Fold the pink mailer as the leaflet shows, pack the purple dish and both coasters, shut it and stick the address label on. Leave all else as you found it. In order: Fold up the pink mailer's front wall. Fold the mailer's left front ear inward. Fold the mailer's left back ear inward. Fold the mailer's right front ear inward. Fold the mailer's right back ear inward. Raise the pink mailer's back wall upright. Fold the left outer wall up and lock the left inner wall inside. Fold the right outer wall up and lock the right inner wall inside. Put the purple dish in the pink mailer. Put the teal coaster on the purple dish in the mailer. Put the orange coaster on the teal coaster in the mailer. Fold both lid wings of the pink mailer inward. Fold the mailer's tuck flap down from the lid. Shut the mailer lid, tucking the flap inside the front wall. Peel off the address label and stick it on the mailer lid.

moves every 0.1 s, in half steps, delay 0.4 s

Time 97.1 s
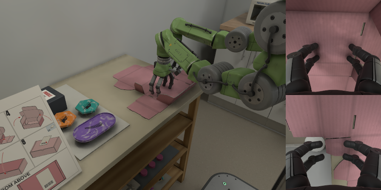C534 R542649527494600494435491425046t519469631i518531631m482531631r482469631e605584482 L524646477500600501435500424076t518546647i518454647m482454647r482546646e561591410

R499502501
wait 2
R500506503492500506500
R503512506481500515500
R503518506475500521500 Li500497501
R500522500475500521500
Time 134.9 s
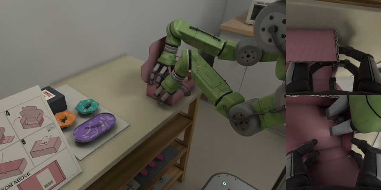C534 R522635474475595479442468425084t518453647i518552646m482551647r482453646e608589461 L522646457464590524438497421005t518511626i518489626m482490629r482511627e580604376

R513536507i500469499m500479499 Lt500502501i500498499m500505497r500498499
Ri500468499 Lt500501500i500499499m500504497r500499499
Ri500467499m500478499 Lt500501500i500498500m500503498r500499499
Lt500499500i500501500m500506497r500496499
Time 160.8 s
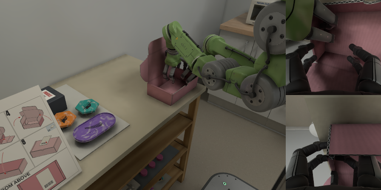C534 R559646500469590532433504426005t518489628i518510626m482509630r482488629e646606447 L542635496517595528436532430087t518547647i518444645m482447646r482547647e564588410

Li500529500
Li500530500m500520500
Rt500510495i500483484m500476483r500521486 Li500530499m500521499
Rt500506498i500487489m500481489r500516491 L494534489i500531499
Rt500503500i500490491m500485492r500512494 L492536488i500532498m500521499
Rt500502500i500493493m500487493r500510495 L491538486i500532498m500521499
Rt500501500i500495494m500489494r500508496 Li500533498
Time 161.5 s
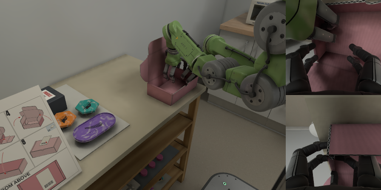C534 R559646500469589532433504425005t518489628i518510626m482509630r482488629e646606447 L543635497517595528436532430084t518547647i518448646m482450647r482547647e564587410

Rt500500501i500496496m500490495r500507497 Li500534498m500521499
Rt500499501i500497498m500491496r500506498 Li500535498m500522499
Ri500498499m500492496r500505498 Li500536497
Ri500499499m500493496 Lm500522498
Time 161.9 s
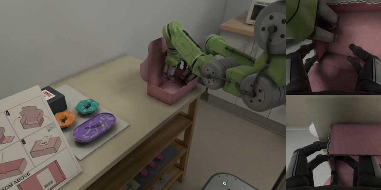C534 R559646500469590532433504425006t518489628i518510626m482509631r482488629e646606447 L543635497517594528436532430083t518547647i518448646m482451647r482547647e564587410

Rr500504498 Li500537496m500522498
Ri500500499 Li500538496
Rt500499500 Li500540496m500496501
Rt500502499i500497498m500490494r500507497 L497528492i500542496m500484502
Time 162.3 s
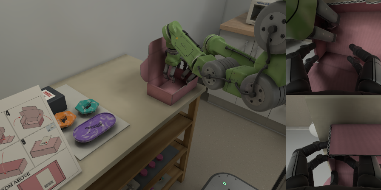C534 R559646500469590532433504425007t518487629i518510625m482509631r482488629e646606447 L543635497518594528436533430083t518547647i518448646m482452647r482547647e564587410

Ri500496498r500508496 L501514496i500543495m500484501
Rt500504497i500498501m500488492r500509495 L504502501i500544495m500490500
L506492503i500541494
L498480490495500509500i500521497
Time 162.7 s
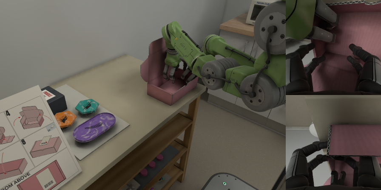C534 R559646500469590532434504425008t518487629i518511625m482509631r482488629e646606447 L543635496518594528437532430085t518547647i518446646m482470646r482547647e564587410

Ri500498500e500498500 L485452469502498510500i500479504m500498500e506498479
Rm500488493 L483458462503498508500i500469505
Rt500502499i500497499 L492478476i500474502
Li500486500
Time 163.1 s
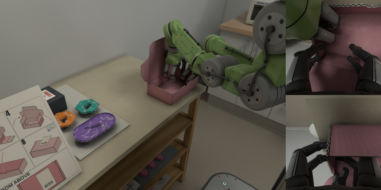C534 R559646500469590532434504425006t518488628i518510625m482509630r482488629e646606447 L543635497515596524437528428049t518547647i518482643m482455647r482547647e564586412

hold
hold
hold
hold
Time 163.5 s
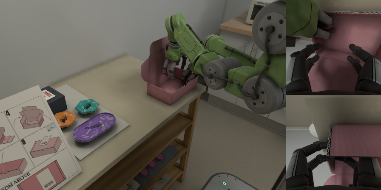C534 R559646500469590532434504425006t518488628i518510626m482509630r482488628e646606447 L541627491511596525436526428072t518547647i518459647m482453647r482547647e565586408

Ri500497498 B500509500
B500523500
Rm500489494 B500538500
B500548500
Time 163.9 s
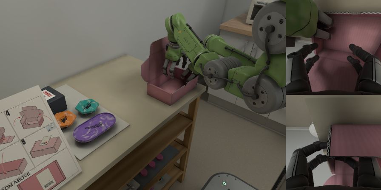C534 R559646500469590532433504425006t518488628i518510626m482509630r482488628e646606447 L540627492511596525436526428078t518547647i518454647m482453647r482547647e565586408

B500551500
B500546500
Ri500497498 B500535500
Rt500499500i500500499m500493496r500506498 B500519500
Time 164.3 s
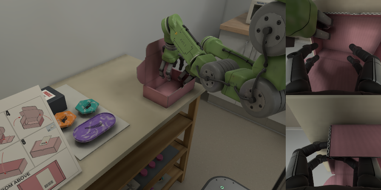C534 R553646493469590531433503425006t518488628i518510625m482509630r482488628e640606441 L534627484510596524436525427078t518547647i518454647m482453647r482547647e559586401

Rt500501500m500492496r500507498 L512500511
Ri500498499m500491495r500508497
Rt500503499i500496498m500490494r500509496
Rm500488494
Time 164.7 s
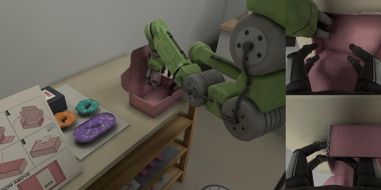C534 R538646477470590532433505426006t518488629i518510625m482509630r482488629e627606426 L519627468511596525436527428078t518547647i518454647m482453647r482547647e546586387

hold
hold
Rm500489494
hold
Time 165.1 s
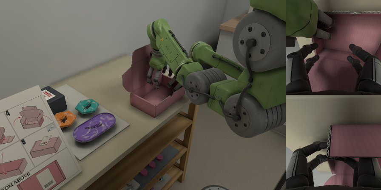C534 R540646479469590531433503425006t518488629i518510625m482509630r482488629e626606425 L521627471510596525436525428078t518547647i518454647m482453647r482547647e545585386

hold
hold
R501500499
Rt500501499i500498499m500494497r500505498 L488496478496500502500
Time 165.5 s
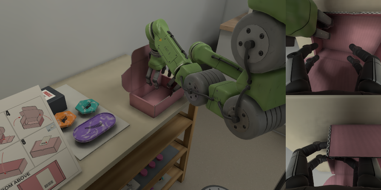C534 R539646479469590532433504426006t518488629i518510625m482509630r482488629e626606425 L520627470511596525436526428078t518547647i518454647m482453647r482547647e545586386

Rt500500499i500499500m500499500r500501500 L467490445486502503500
Rt500499500i500501500m500501500r500499500 L451486421482504505500
Rt500498500i500502500m500502500r500498500 L445488416480504504500
Rt500498500i500503500m500502500r500498500 L442488416482502505500
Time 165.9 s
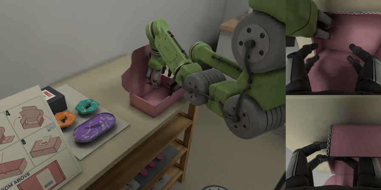C534 R539646479469590532433504425006t518488629i518510625m482509630r482488629e626606425 L520627469510596524436525428078t518547647i518454647m482453647r482547647e545586386

Rt500497500i500503500m500503500r500497500 L438490417483502506500
Rt500492501i500510503m500513500r500492501 L435494420486502506500
Ri500509504 L434494422490500507500
Rm500509500 L431494422492500506500
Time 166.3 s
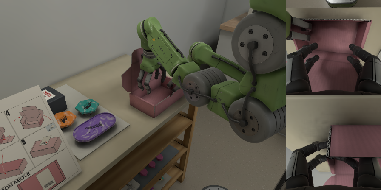C534 R540646479470590532433504425009t518486629i518512625m482511631r482486629e626606425 L510625453508599512434514427078t518547647i518454647m482453647r482547647e544583382

Rt500498501i500503502m500503500 L429496423492500506500
R499482501493502490500r500499501 L428498427495500506500t500505500i500494500m500494500r500506500
R493456504481504471500i500501501e474488514 L424498432496500504500t500511500i500488500m500489500r500511500e471510490
R496434502476506456500e448482523 L420496436t500512500i500488500m500488500r500512500e463508496
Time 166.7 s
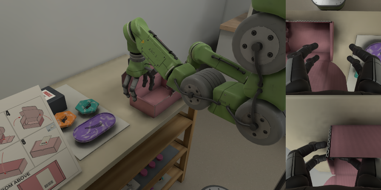C534 R539646479470590532434504425026t518479630i518520628m482522631r482479630e626606425 L495623436503600504433505426078t518547647i518454647m482453647r482547647e541581377

R505428494477506446500e437480532 L417498439497498503500e459498494
R523434502490508444500e436478531 L416500441e457490493
R546450524509506446500 L417498442
R545468531516504460500 L439496454
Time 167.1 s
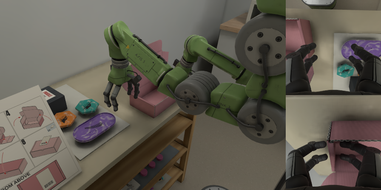C534 R540641479481595525433506426029t518477631i518522630m482523631r482477631e620603429 L479623420501600501432501426094t518555647i518446647m482446647r482555647e536582373

R529486516509502481500 L474496475
R513496504 L497496494
R504498501501500499500
hold
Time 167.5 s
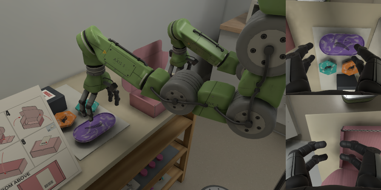C534 R547629481518596523436529429029t518477631i518522630m482523631r482477631e603595436 L460623408501600500433500426103t518560647i518441647m482440647r482560647e526580372

hold
hold
R503498497
R507496496
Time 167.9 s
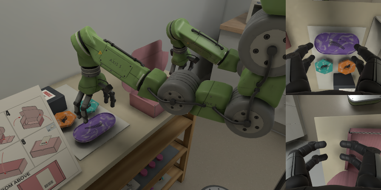C534 R549628482523594526437534431029t518477631i518522630m482523631r482477631e602592436 L458623406500600500433500426104t518560647i518441647m482440647r482560647e524580371

hold
L503498500
R504500498 L501498501
Re506462497
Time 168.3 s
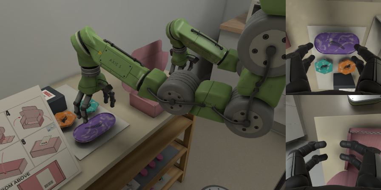C534 R549628482523594526437534431029t518477631i518522630m482523631r482477631e602591436 L458623406500600500433500426104t518560647i518441647m482440647r482560647e524580371

hold
R503502500
R504512501
R506520503e503512500
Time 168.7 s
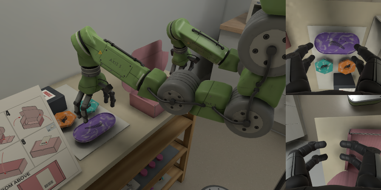C534 R550628482523594526437534431029t518477631i518522630m482523631r482477631e603591436 L458623407500600500433500426104t518560647i518441647m482440647r482560647e524580371

R504524501e503508500
R503522500e504506498
R501520499
R501520499
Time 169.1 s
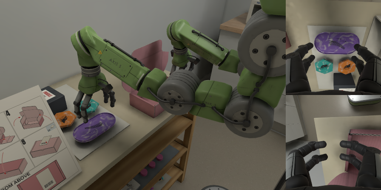C534 R550630482523594526437535431029t518477631i518522630m482523631r482477631e603592436 L458623407500600500433500426104t518560647i518441647m482440647r482560647e524580371

R503526500i500502502
R504530501i500504503m500503502
Ri500505504m500504503
Ri500507505m500506504e501508499
